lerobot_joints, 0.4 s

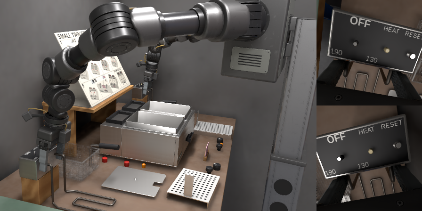R joints 80 24 -127 31 -49 27 -76, 682 -443 907, 14 2 -99, 14 -99 0, 76. L joints 85 54 -120 77 -49 0 -57, 540 517 906, 14 2 -99, 15 -99 0, 77. Torso joints 868. Base. Camera -103 1234 1378, 37 -88 -29, -91 -41 6
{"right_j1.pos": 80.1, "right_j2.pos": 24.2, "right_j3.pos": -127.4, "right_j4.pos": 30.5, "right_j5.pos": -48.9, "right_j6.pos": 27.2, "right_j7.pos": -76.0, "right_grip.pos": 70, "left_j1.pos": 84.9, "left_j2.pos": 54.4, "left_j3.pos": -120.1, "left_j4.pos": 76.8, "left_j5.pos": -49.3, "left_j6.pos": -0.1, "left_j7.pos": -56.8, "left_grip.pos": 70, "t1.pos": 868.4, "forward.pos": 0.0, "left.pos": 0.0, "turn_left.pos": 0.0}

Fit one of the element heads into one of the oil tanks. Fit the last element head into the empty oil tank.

{"right_j1.pos": 81.3, "right_j2.pos": 25.1, "right_j3.pos": -126.6, "right_j4.pos": 32.7, "right_j5.pos": -49.8, "right_j6.pos": 25.9, "right_j7.pos": -76.0, "right_grip.pos": 61, "left_j1.pos": 86.0, "left_j2.pos": 55.0, "left_j3.pos": -119.9, "left_j4.pos": 77.8, "left_j5.pos": -50.4, "left_j6.pos": -0.2, "left_j7.pos": -56.7, "left_grip.pos": 60, "t1.pos": 868.6, "forward.pos": 0.2, "left.pos": 0.0, "turn_left.pos": 0.0}
